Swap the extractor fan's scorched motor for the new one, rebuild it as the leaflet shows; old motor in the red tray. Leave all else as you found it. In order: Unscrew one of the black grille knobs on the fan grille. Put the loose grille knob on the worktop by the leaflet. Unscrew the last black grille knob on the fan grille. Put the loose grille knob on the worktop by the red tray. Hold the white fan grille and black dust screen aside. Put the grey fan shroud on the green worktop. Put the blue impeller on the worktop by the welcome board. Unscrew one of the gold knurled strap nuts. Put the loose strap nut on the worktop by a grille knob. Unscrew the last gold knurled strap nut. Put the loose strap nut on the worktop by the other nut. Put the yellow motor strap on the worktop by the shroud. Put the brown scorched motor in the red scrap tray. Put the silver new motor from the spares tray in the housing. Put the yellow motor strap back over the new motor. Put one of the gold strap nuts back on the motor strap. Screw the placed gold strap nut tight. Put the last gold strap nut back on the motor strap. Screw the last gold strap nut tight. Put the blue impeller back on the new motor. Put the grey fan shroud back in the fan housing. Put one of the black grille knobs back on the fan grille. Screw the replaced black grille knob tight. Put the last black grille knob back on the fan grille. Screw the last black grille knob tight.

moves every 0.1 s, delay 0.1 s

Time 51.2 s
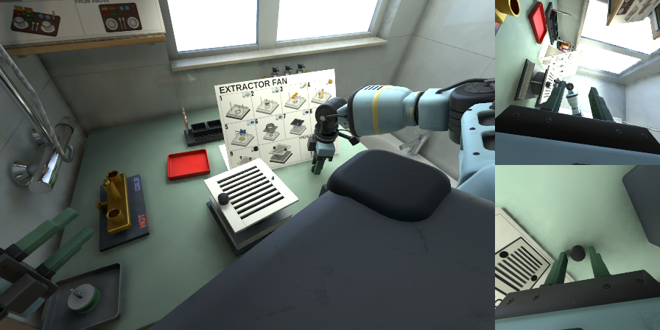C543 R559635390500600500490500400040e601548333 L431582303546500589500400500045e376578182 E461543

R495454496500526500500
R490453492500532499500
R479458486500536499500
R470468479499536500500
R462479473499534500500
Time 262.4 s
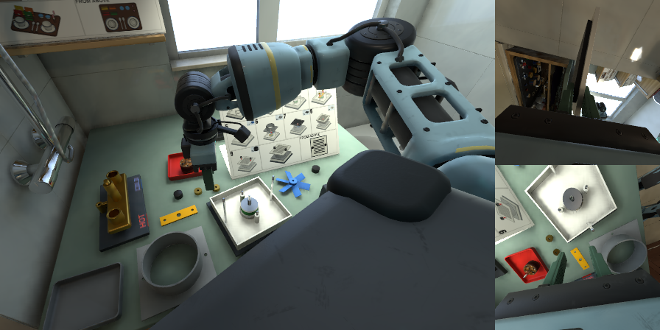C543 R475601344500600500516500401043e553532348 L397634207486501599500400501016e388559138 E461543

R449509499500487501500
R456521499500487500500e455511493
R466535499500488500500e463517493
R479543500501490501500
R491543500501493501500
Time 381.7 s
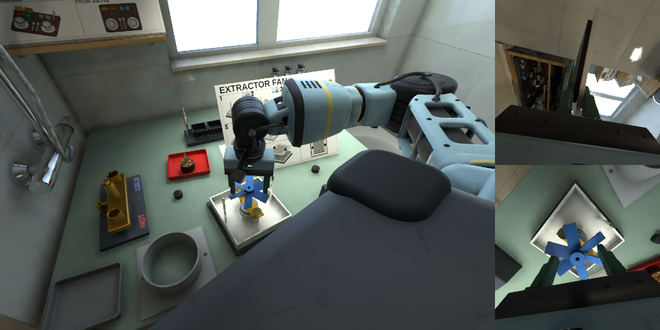C543 R502614345500600500400500505072e578551345 L397634207486501599500400501016e387559138 E461543

R500509500
R500509500
R500510500
R501509500
R501508500
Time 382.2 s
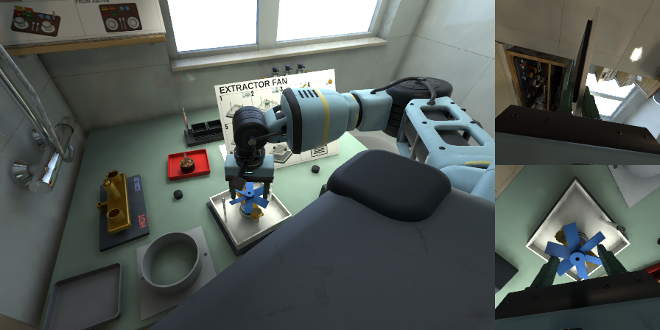C543 R502619345500600500400500505072e578553345 L397634207486501599500400501016e387559138 E461543

R500505500
hold
hold
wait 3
R500501500500500500516
hold
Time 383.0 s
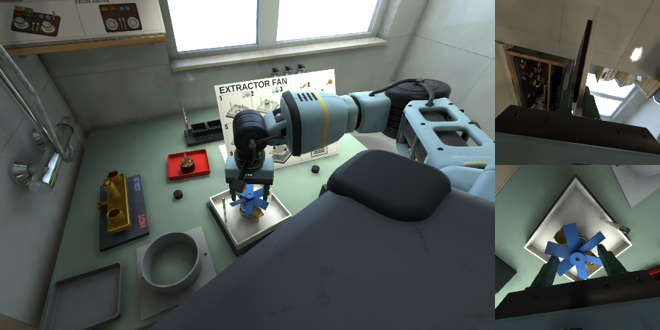C543 R502621345500600500400500505072e578554345 L397634207486501599500400501016e387559138 E461543

hold
hold
hold
R500495500
R500488500
R499475498
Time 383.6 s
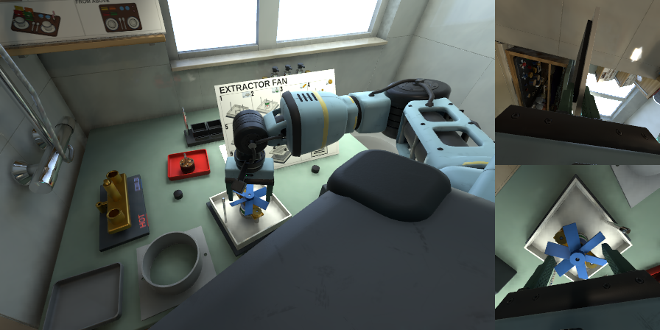C543 R502620345500600500400500505088e578553345 L397634207486501599500400501016e387559138 E461543

R497463495500501500500
R488463484500502500500e490485504
R479472471500503500460e477487507
R472483461499503500460e466493509
R469494457499503500460e458498508
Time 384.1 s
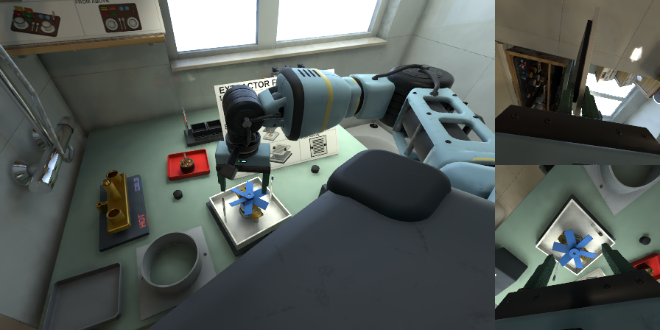C543 R497604338499600501400499508084e573547347 L396634207486501599500400500016e387559138 E461543

R467499456500503500460
R468500456500503500463
R469506456499503500500
R470512458500503500500
R476523467500503500500
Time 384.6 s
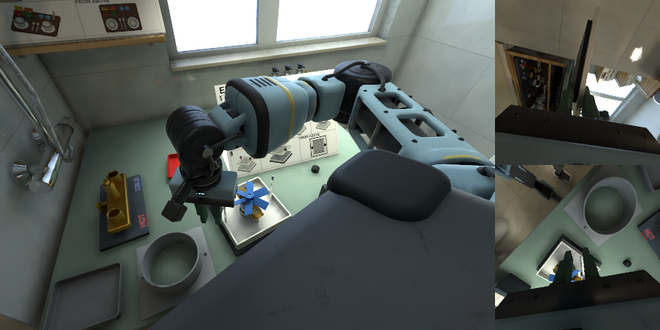C543 R480604315500600500401500514018e549548350 L397634207486501599500400501016e387559138 E461543

R484533477500503500500e473516495
R493531488e487514497
R498520496
R500510500
R500504500
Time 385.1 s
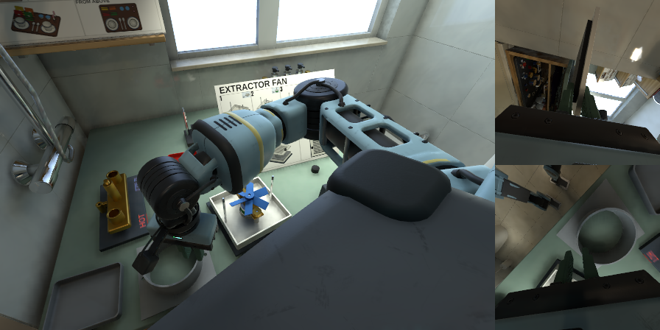C543 R472617304500600500402500518018e535555347 L397634207486501599500400501016e387559138 E461543

hold
hold
hold
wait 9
R499507501500501500500
R499515501500502500500
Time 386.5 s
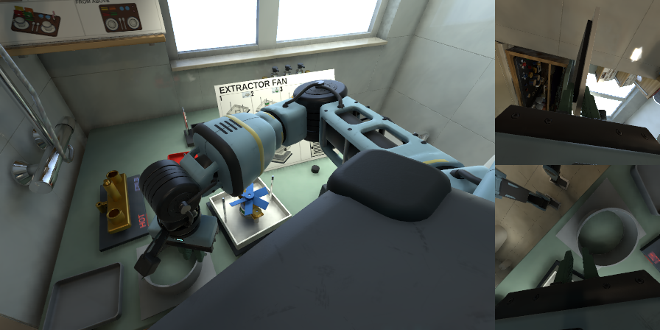C543 R472618304500600500402500518018e535556347 L397634207486501599500400501016e387559138 E461543

R500523500
R500526500
R500522500
R500514500
R500507501
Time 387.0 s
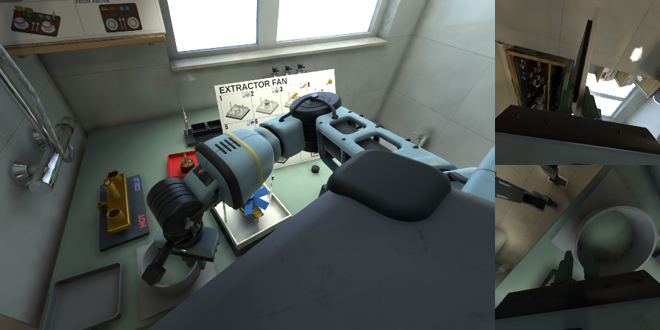C543 R472629304500600500402500519018e535562346 L397634207486501599500400501016e387559138 E461543

hold
R501501500
R500501500499500500482
hold
R500500500
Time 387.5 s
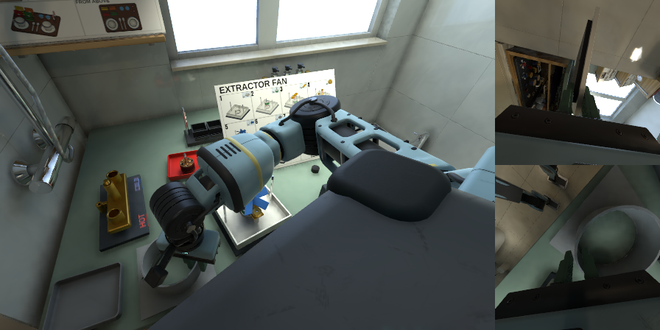C543 R472631305500600500402500519017e535563346 L397634207486501599500400501016e387559138 E461543

hold
hold
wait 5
R500494500
R500487500
R500475500
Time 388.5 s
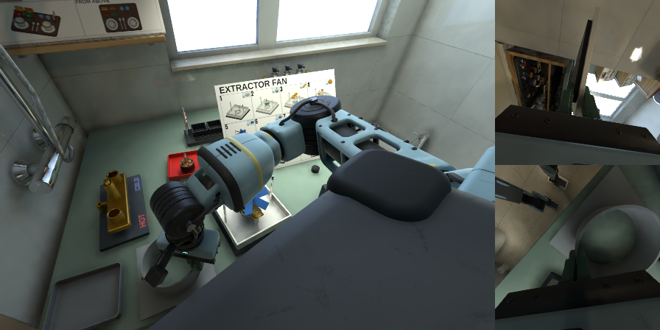C543 R472630304500600500402500519002e535563346 L397634207486501599500400501016e387559138 E461543

R500465500e500479504
R500460500e500475504
R501458502501499500500
R506455506500498500500
R513456513500497500500
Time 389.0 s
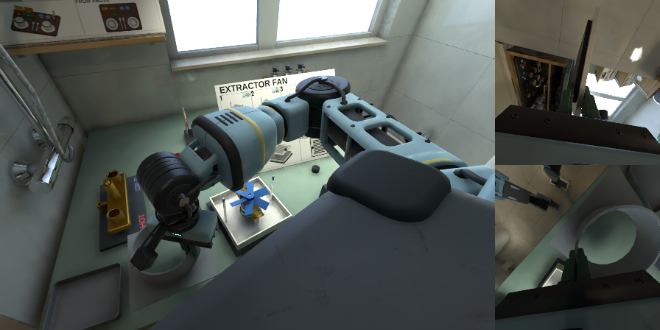C543 R472612304500600500402500519002e536552348 L397634207486501599500400501016e387559138 E461543

R524467522500497500500
R533480529500497500500
R537491532500497500500
R538497534500497500500
R538500535500497500500e554498493
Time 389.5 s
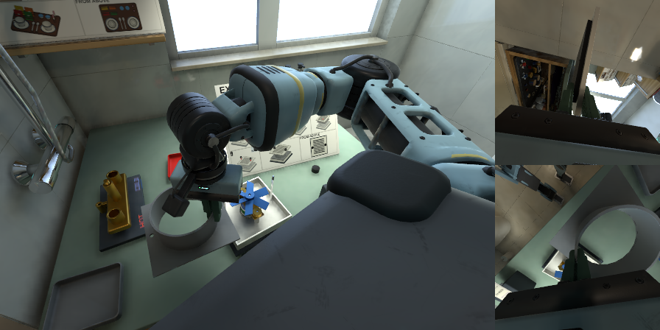C543 R486597317500600500401500513002e556545349 L397634207486501599500400500016e387559138 E461543

R538500535500497500500
R538500534501498500500
R538500534501498500500
R535500531501498500500
R530500527500498500500
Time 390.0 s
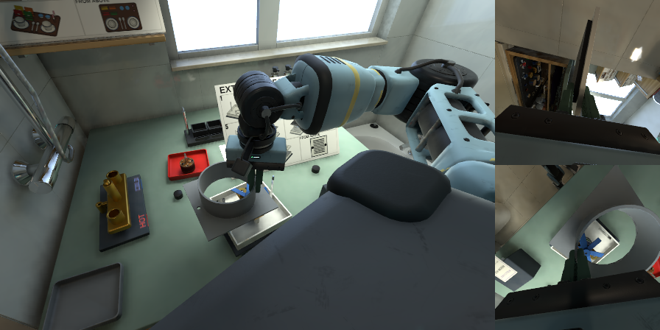C543 R507597335500600500400500508002e583545343 L397634207486501599500400500016e387559138 E461543

R521500519
R512499512500499500500
R505499505
R502500502
hold
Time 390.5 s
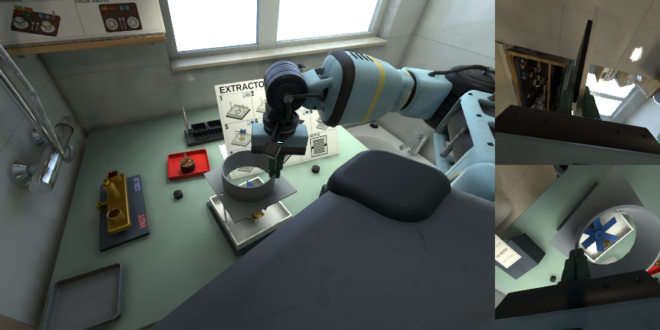C543 R517597344500600500400500505002e593546338 L397634207486501599500400501016e387559138 E461543

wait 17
R500500500
R501503500
R501507499
R501509499
R501508500
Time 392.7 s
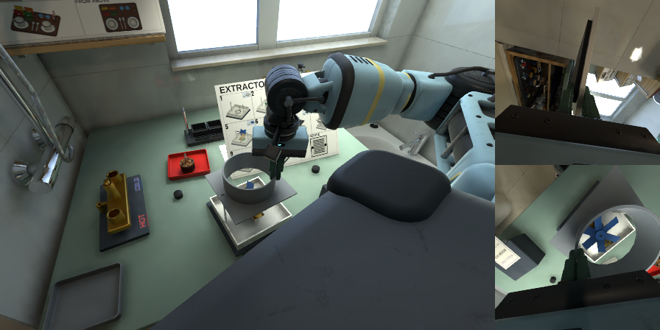C543 R517599344500600500400500505002e594546338 L397634207486501599500400501016e387559138 E461543

R500507500
R500506500
hold
hold
hold
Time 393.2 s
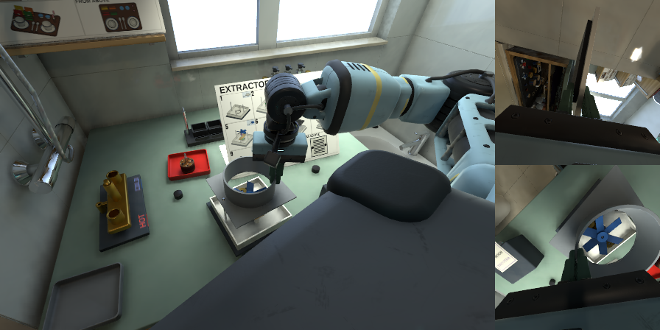C543 R517602344500600500400500505002e594547338 L397634207486501599500400501016e387559138 E461543

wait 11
R500501500
R500507500
R500513500
R500520500
R500525499
R500526499e499504500
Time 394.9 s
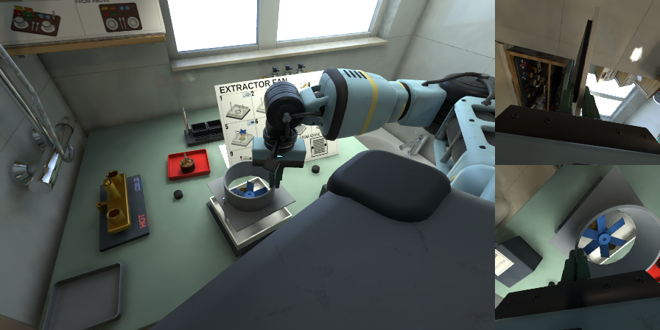C543 R517607344500600500400500505002e594549338 L397634207486501599500400501016e387559138 E461543

R500524500e497502501
R500519500
R500515500
R500509500
R500508500
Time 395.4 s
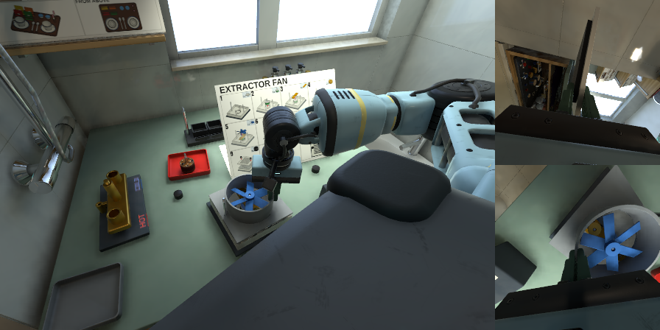C543 R517619344500600500400500505002e593551339 L397634207486501599500400501016e387559138 E461543

R500505500
hold
hold
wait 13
R500501500500500500516
hold
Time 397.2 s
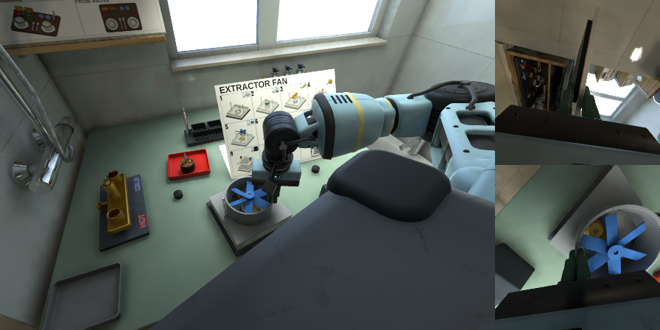C543 R517621344500600500400500505002e593552339 L397634207486501599500400501016e387559138 E461543

hold
hold
hold
R500496500
R500489500500500500522
R500483500500494500500
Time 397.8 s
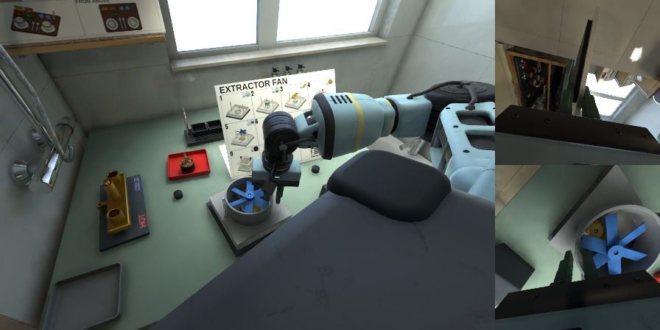C543 R517621344500600500400500505018e593552339 L397634207486501599500400501016e387559138 E461543

R500479500500484500500
R500480501501471500500
R502486501500459500500
R502490502500452500500
R503492503500450500500
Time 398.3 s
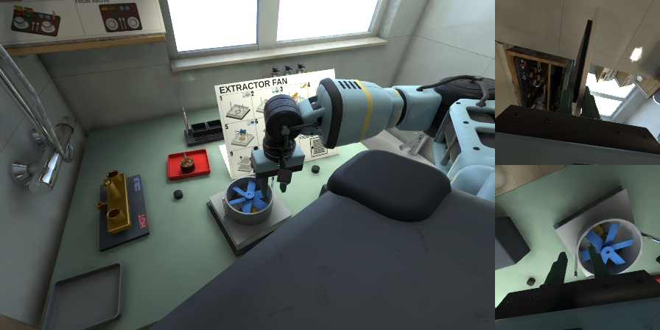C543 R517612344500600500406500466040e594550338 L397634207486501599500400501016e387559138 E461543

R511493512500456500500
R524493527500464500500
R534495537500470500500
R538498541500473500500
R538500542500474500500
